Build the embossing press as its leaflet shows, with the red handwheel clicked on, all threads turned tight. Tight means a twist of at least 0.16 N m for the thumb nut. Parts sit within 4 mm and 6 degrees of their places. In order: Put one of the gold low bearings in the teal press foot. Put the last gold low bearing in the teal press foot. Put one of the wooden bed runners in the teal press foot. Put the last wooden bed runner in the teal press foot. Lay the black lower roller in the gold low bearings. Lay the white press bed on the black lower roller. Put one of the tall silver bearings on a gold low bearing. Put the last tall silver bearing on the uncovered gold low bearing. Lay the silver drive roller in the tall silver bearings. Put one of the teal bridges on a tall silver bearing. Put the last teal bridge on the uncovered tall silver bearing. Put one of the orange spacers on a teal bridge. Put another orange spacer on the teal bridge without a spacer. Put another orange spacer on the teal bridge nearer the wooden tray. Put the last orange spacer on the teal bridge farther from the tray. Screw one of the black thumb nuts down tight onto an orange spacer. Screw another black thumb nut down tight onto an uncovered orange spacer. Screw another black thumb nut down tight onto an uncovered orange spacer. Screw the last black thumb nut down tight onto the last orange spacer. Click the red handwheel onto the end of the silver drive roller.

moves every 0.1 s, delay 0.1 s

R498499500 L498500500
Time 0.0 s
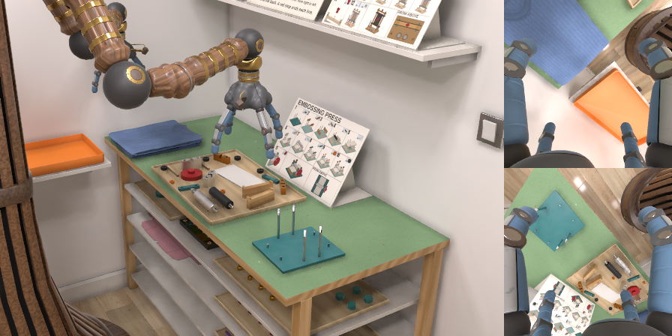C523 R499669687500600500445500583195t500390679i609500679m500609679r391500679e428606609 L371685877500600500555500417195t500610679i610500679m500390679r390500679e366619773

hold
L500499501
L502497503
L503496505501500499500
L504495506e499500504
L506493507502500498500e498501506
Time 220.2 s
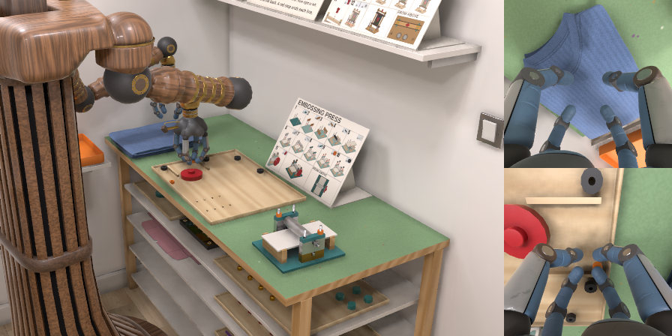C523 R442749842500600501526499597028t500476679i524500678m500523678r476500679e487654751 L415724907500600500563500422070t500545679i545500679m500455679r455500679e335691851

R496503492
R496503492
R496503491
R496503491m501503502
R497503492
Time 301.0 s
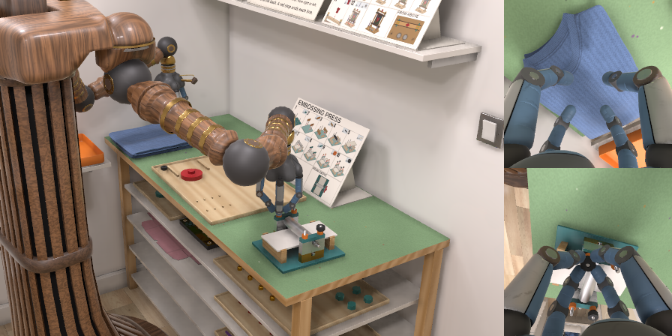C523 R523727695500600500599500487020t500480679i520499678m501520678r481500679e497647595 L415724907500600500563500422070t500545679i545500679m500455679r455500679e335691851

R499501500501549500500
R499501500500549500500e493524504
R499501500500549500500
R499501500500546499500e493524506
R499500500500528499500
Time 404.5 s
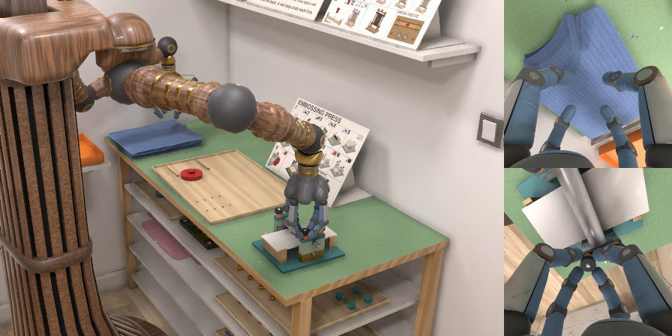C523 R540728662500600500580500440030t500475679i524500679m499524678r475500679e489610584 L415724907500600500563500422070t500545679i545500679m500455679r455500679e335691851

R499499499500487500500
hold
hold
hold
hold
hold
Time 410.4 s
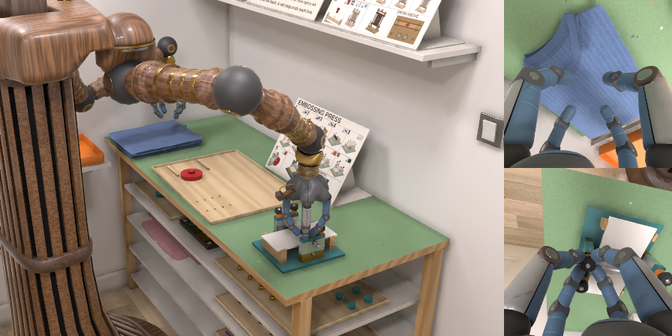C523 R540728662500600501515500599022t500479679i521499680m501521680r480500681e492602588 L415723907500600500563500422070t500545679i545500679m500455679r455500679e335691851

R499499499500547500500
R499498499500547500500t500510495i485502492e500503499
R499498500500546500500m498485492
R499498500499546500500i484504492m496484492r515497492e502503501
R498498500500546500500m494485492r515495492
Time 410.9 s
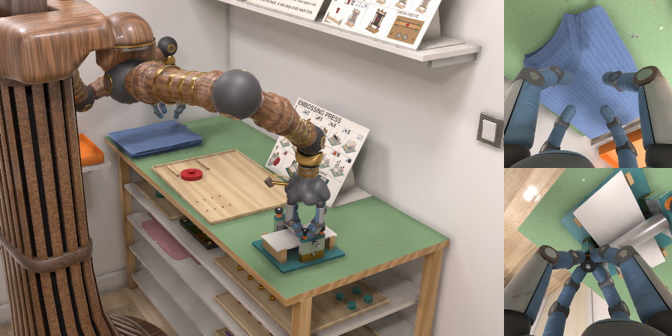C523 R540729662500600500587500550019t500480678i520497678m503520678r481502678e491604586 L415723907500600500563500422070t500545679i545500679m500455679r455500679e335691851

R499498500500546500500i484507491m491485492r514493492e500504499
R499498500500547500500
R499498500500547500500i485511491m488485491r514488492e500504499
R499498499500547500500i487515493m486485492r516484491
R499498499499548500500t501510495i488517493m483486492r516482491e501504500
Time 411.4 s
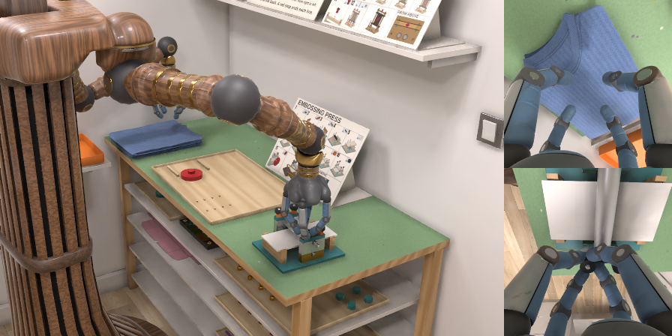C523 R540729662500600501593501464018t500481678i517492677m509518678r481509678e491607586 L415724907500600500563500422070t500545679i545500679m500455679r455500679e335691851

R499498499500548499500
R499499499500547500500e499505498
R497499499500547500500
R496499500500548500500t501512494i490506495m485489494e499506498
R497499501500542500500t501513493i488507494m489489494e501505500
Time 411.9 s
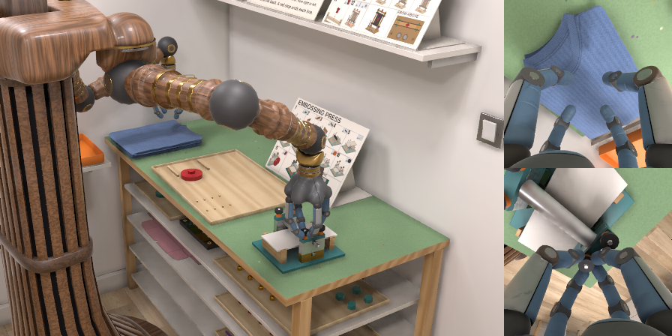C523 R541729662500600500538500408019t500478679i518502677m505517677r481508678e490609584 L415723907500600500563500422070t500545679i545500679m500455679r455500679e335691851

R499499501500524500500
Rt501514492i486500492m494489494r511487493
Rt501514493i485500492m499490495
hold
Rt501509495i490500495m500494496r508496496
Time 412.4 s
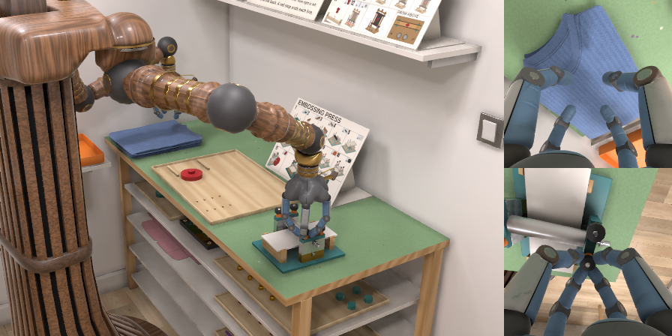C523 R540728662500600500491500400020t500478680i520504678m495517677r482505677e489611583 L415724907500600500563500422070t500545679i545500679m500455679r455500679e335691851

R500498501t500502499i498500499m500498499r502498499
R500497501t500499500i501500500m500501500r500499500
R500496501t500498500i502500500m500501500r499499500
R499493501t500498500i502500500m500501500r499498500
R498484501t500498499i503500500m500502499r499498499
R495477506500498500500t500495499i507499500m502507499r493497499
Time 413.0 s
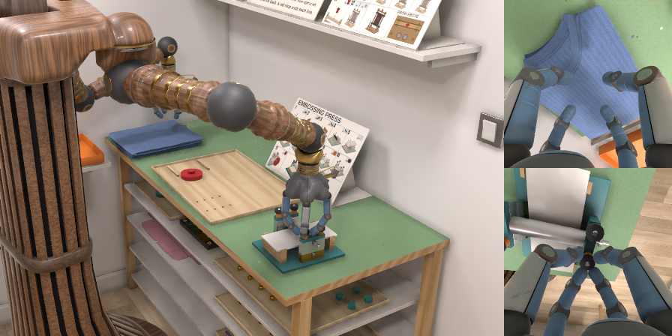C523 R540726662500600500491500400025t500475680i522504678m495520678r479506678e489610583 L415723907500600500563500422070t500545679i545500679m500455679r455500679e335691851

R487477520500493500500i506498500m503508500r492497500e506485507
R478483533500487500500t500497500i505497500m504507501r493497501e514488514
R472491543500484500500r496497501e522495521
R469497548500483500500i501498501m502502501e527502526
R468500549500482500500m501501501r499499501e530506530
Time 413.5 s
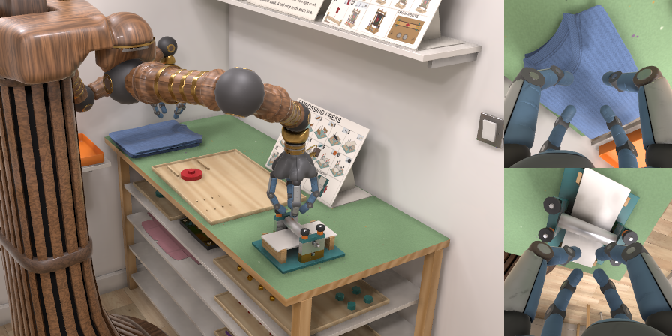C523 R530718678501600500511500401037t500471679i529501678m499528678r472501678e493603588 L415723907500600500563500422070t500545679i545500679m500455679r455500679e335691851

R468501549500482501500e531507532
R468502548500482501500e532509537
R468503548500482500500e532510541
R468503548501482500500e531509546
R468504548501483500500
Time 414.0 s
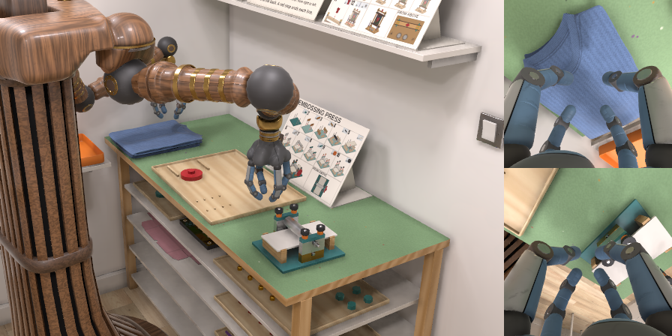C523 R514719703500600500542499409038t500471679i529500679m500529679r471500679e510607607 L415724907500600500563500422070t500545679i545500679m500455679r455500679e335691851

R468504548500483500500
R468505548500482501500e526515558
R469506549501482501500e522514561
R469506548501482500500e518514562
R469506547501482500500e514514562
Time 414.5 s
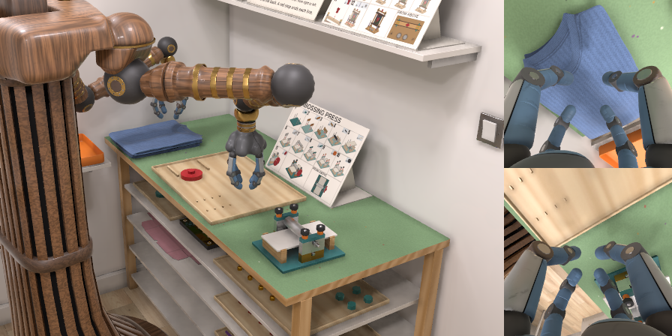C523 R495722733500600499573500431038t500471679i529500679m500529679r471500679e525614638 L415724907500600500563500422070t500545679i545500679m500455679r455500679e335691851

R468507547501483500500e510513564
R469507547501483500500e506514564
R469507547501482500500e502513564
R469507547501482500500e497512563
R469507547501483500500e493514561
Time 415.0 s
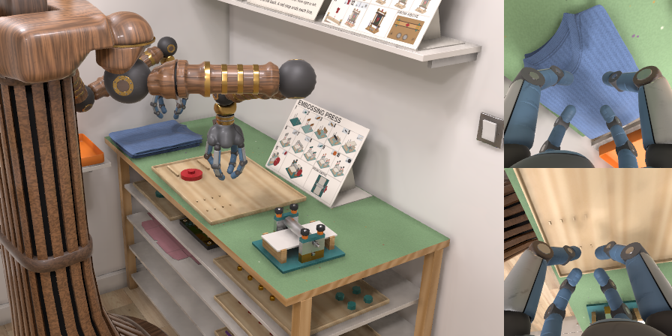C523 R478727761500600499592499461038t500471679i529500679m500529679r471500679e530620674 L415724907500600500563500422070t500545679i545500679m500455679r455500679e335691851

R469507547501483500500e490513558
R469507547501482500500e486510558
R469507547501482500500e483509556
R469507547501482501500e480510553
R470506548501483501500e477510551
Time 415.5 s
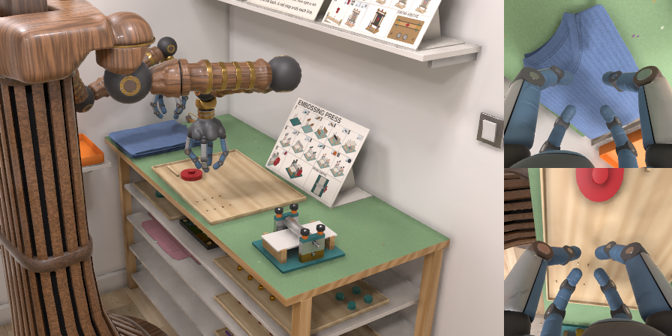C523 R460731788500600499600500494038t500471679i529500679m500529679r471500679e523626708 L415724907500600500563500422070t500545679i545500679m500455679r455500679e335691851

R470506547501483500500e474512549
R471508544502483500500e472512546
R475510538502485500500e475510537
R484514523501491500500
R493515509501496500500
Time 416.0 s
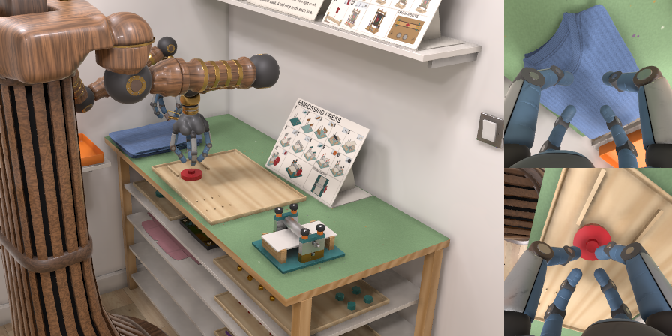C523 R445736812500600499597500525038t500471679i529500679m500529679r471500679e508631735 L415724907500600500563500422070t500545679i545500679m500455679r455500679e335691851

R499509502
R501502499
hold
hold
hold
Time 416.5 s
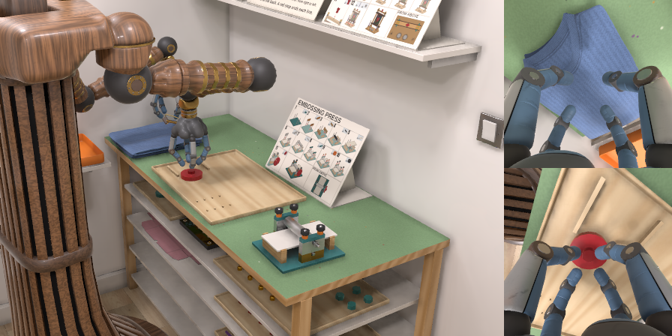C523 R444740814500600500596500526038t500471679i529500679m500529679r471500679e506635737 L415724907500600500563500422070t500545679i545500679m500455679r455500679e335691851

hold
R501499497
hold
hold
hold
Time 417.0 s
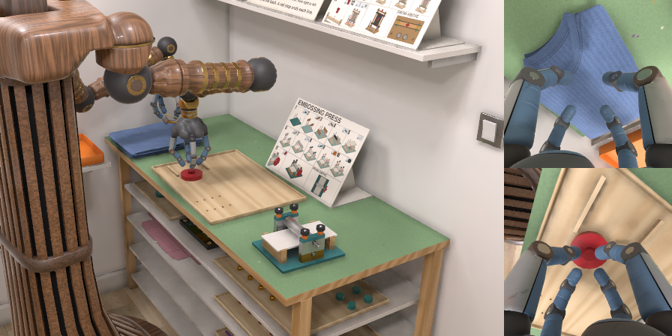C523 R444740813500600500596500526038t500471679i529500679m500529679r471500679e506634737 L415724907500600500563500422070t500545679i545500679m500455679r455500679e335691851

R501509499
R502518500
R501519500e495511504
R500514500501500500500
R499508499
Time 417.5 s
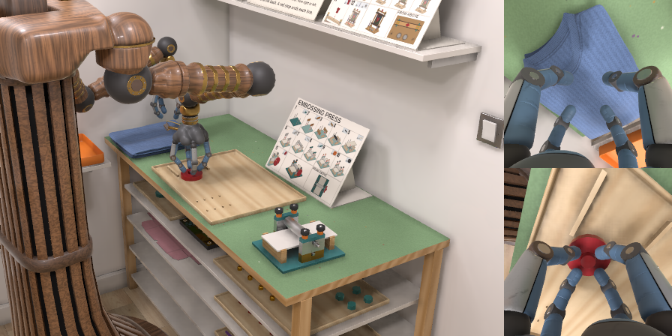C523 R445747814500600500596500526038t500471679i529500679m500529679r471500679e505638737 L415724907500600500563500422070t500545679i545500679m500455679r455500679e335691851

hold
hold
Rr500499500
Rt500503500i497499500m500498500r503499500
Rt500505500i495499500m500495500r505499500
hold
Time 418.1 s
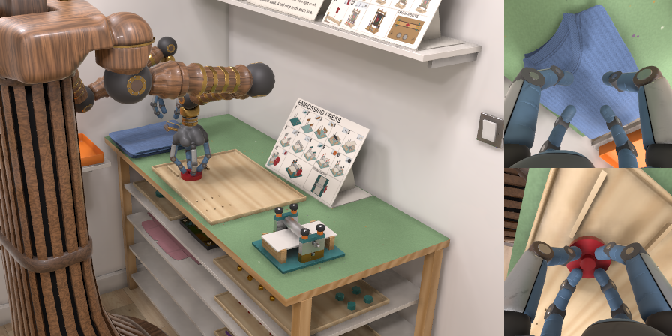C523 R445748814500600500596500526038t500471679i528501679m500528679r472501679e505639737 L415724907500600500563500422070t500545679i545500679m500455679r455500679e335691851

Rt500505500i495500500m500495500r505500500
Rt500505500i495500500m500495500r505500500
Rt500505500i495500500m500495500r505500500
Rt500505500i494500500m500495500r505500500
Rt500500499i494500500m500499500r501500500
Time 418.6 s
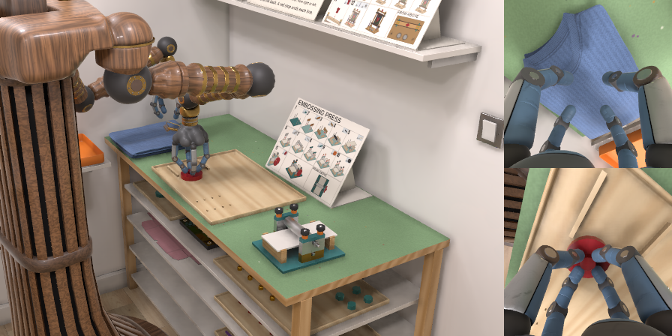C523 R445748814500600500596500526024t500478679i522500679m500522679r477500679e505639737 L415724907500600500563500422070t500545679i545500679m500455679r455500679e335691851

Rt500504498i495500497m500494497r505500497
Rt500509495i489500493m500488493r512500493
Rt500513493i483500489m501482489r519500489
Rt500513493m500482490r519500490
R501501497t500512494
R501492497r518500491
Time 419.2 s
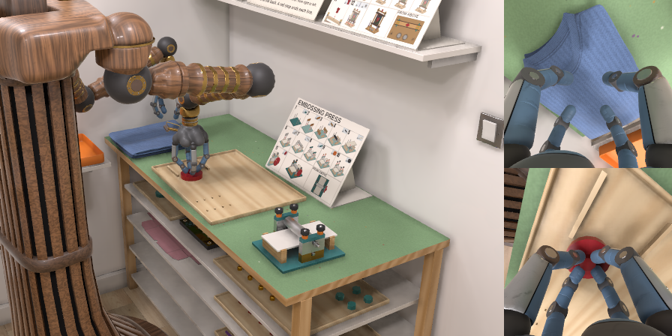C523 R445748814500600500596500526021t500480678i519500678m500520678r479500678e505639737 L415724907500600500563500422070t500545679i545500679m500455679r455500679e335691851

R502480495500501499500
R506467489500503500500e510480491
R511460480500506500500e517474481
R518462469500509500500e521476472
R523467461500511500500e524479463
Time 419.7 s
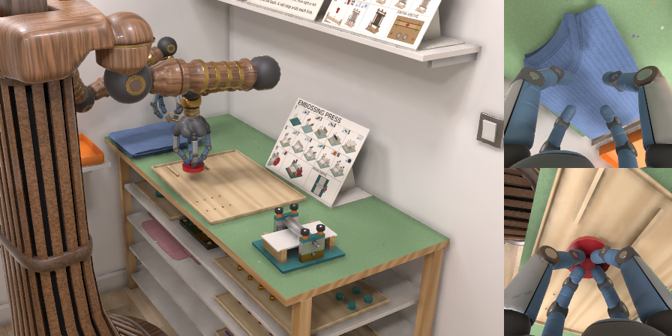C523 R448735809500600500598500522021t500480679i519500678m500520678r479500679e510631732 L415724907500600500563500422070t500545679i545500679m500455679r455500679e335691851

R526469457500512500500e525480456
R527470455499512500500e523480454
R526472456499512501500e519480453
R524474460499512501500e516481454
R519480468499509500500e510485465
